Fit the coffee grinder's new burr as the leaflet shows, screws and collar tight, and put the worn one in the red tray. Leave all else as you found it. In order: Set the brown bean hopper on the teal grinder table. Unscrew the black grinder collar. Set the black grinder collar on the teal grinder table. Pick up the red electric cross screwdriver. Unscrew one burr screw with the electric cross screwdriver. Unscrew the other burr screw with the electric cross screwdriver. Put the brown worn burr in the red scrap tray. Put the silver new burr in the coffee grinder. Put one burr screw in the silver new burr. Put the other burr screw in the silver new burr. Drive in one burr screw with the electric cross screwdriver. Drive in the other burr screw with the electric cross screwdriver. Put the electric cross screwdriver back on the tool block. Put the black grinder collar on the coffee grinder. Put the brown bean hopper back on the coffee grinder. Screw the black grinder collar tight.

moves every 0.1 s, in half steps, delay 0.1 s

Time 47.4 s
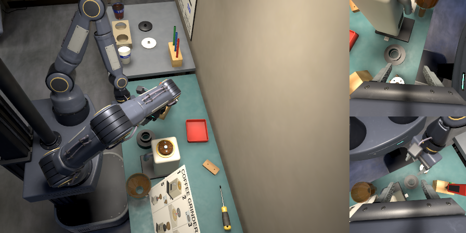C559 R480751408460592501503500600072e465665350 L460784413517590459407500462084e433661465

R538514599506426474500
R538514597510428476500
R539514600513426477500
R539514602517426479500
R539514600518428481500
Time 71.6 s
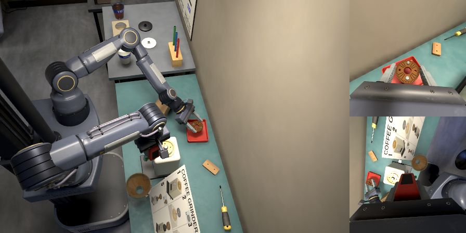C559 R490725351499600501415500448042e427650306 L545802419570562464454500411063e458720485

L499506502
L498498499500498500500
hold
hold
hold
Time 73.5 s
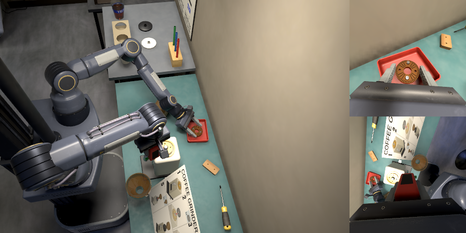C559 R490725351499600501415500448042e427650306 L547815419570562465455500411063e457736485

L498498499
hold
L498498499500500500510
L498498499500500500506
hold
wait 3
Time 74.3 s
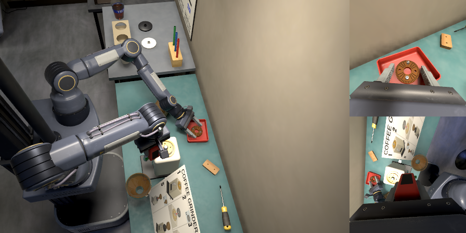C559 R490725351499600501415500448042e427650306 L547815419570562465455500411069e457736485

L497494501
L497474501
L493452501500502500513
L467444506501506498500
L435450512501508498500
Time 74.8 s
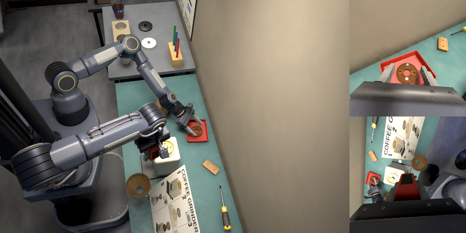C559 R490725351499600501415500448042e427650306 L545809420570562464454500411069e457731486

L413458519498510499500
L403464521498512499500
L399466522499514497500
L399468520499514497500
L399468522498512499500
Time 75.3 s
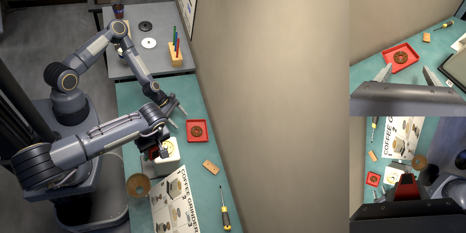C559 R490725351499600501415500448042e427650306 L521798425567560457445500416082e442723501

L397470521498514499500
L397474521498514499500
L396480523498514499500
L397488521499514497500
L395496520499514497500
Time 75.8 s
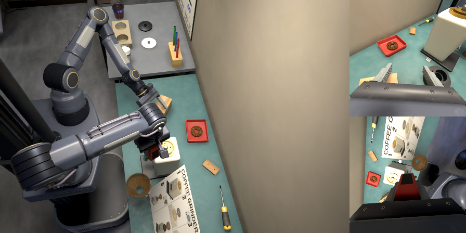C559 R490725351499600501415500448042e427650306 L491792432561559447435500424082e413715514

L394506522498512499500
L399516522500512500500
L403528521500512500500
L409536517498512499500
L426536513498510499500
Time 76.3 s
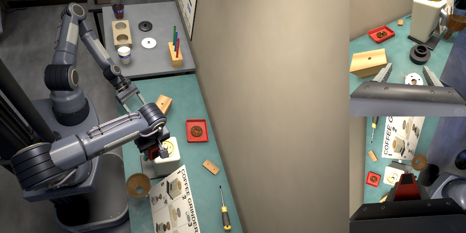C559 R490725351499600501415500448042e427650306 L463797438556558440427500432082e386717518

L449530510500508500500
L472518506
hold
L498500499500500500500
hold
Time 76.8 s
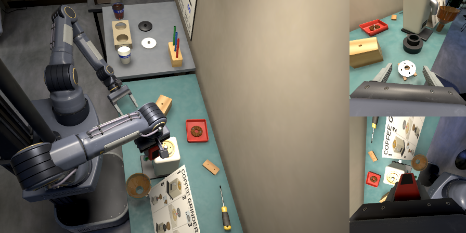C559 R490725351499600501415500448042e427650306 L457801439554557438424500435082e380719517

L501502496
L510522487
L517542479
L520544478
L515536480
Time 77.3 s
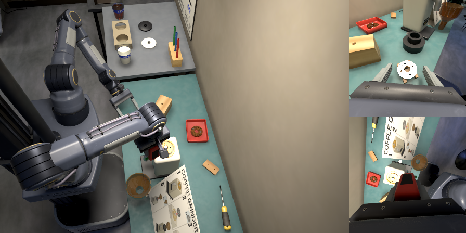C559 R490725351499600501415500448042e427650306 L460809436554557438424500435082e385729518

L510528485
L506520491
L502510494
hold
hold
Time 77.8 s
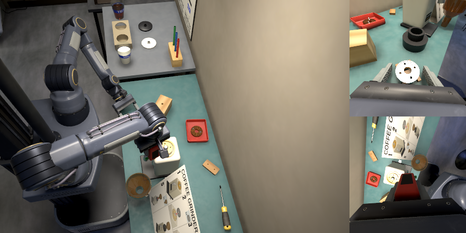C559 R490725351499600501415500448042e427650306 L462813433554557438424500435082e388735518

L498498499500500500460
L498498499500500500460
L498498499500500500460
hold
L498498499500500500460
L498498499500500500490
L498498499500500500490
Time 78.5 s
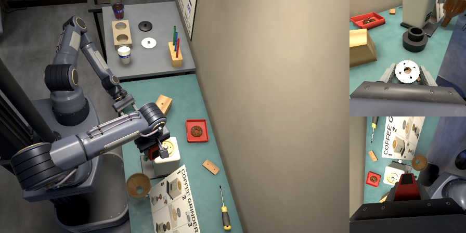C559 R490725351499600501415500448042e427650306 L462813433553557438424500435063e388735518

L498498499500500500490
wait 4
L498490499
L501476496
L509450484500506500500
L516426470500514500500
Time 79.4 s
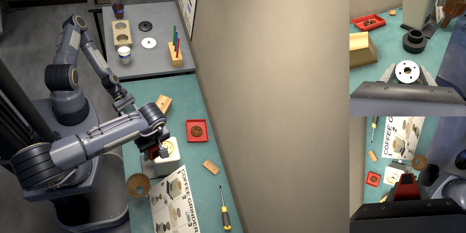C559 R490725351500600501415500448042e427650306 L463808432552558437423500436063e391729518

L528414453501522498500
L537412441499526497500
L539412436498528499500
L539414436500528500500
L540416434500528500500e580412446
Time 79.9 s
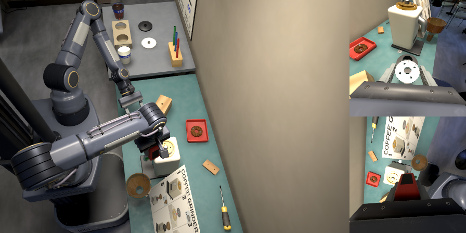C559 R490725351499600501415500448042e427650306 L472785417536558427410500456063e416703511

L540418434500530500500
L543424431499532497500
L546428428499532497500
L548438424500534500500
L552444420500538500500
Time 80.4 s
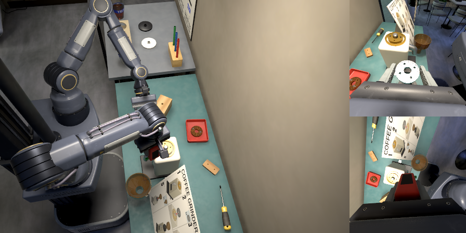C559 R490725351500600501415500448042e427650306 L483767400515558420402500481063e431688497

L553456416500540500500e585506429
L553466416498538499500
L556474415498540499500
L550484423501536498500
L534506447501524498500
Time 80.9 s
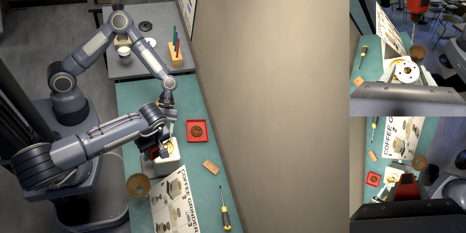C559 R490725351499600501415500448042e427650306 L500757376481558421403499522063e458691471

L518526471498514499500
L507522492
hold
hold
L497498501
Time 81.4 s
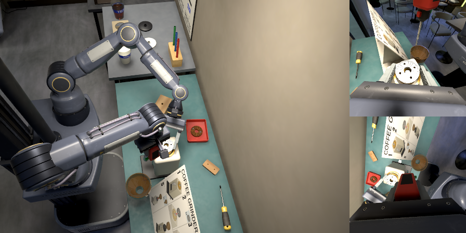C559 R490725351499600501415500448042e427650306 L502761372477557421404500528063e463696466

hold
L496498500500498500500
L496500500
L496504500
L497508501
L497508501
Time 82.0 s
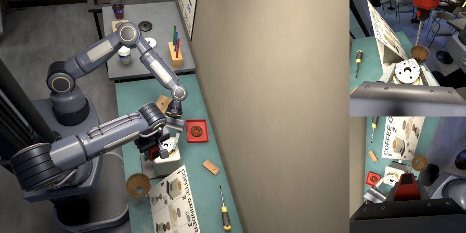C559 R490725350499600501415500448042e427650306 L502762372477557421404500528063e462696466

L497508501
L497510501
L497510501
L497508501
L497508501
